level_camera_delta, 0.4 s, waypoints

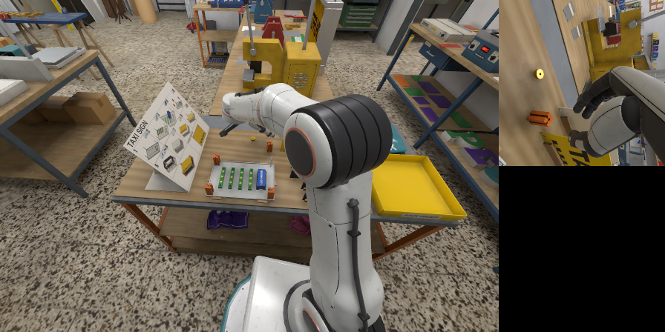R 92 562 667, 64 77 7, -10 0 99, 34, tips 21 39 177, 34 94 178, 9 94 178, -14 57 93, -31 55 85. Base. Head 11 51. Camera 708, 0 78 63, 100 0 0

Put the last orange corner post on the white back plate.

R507565502494501555500t500500500i500500500m500500500r500500499l500500500 B500500500
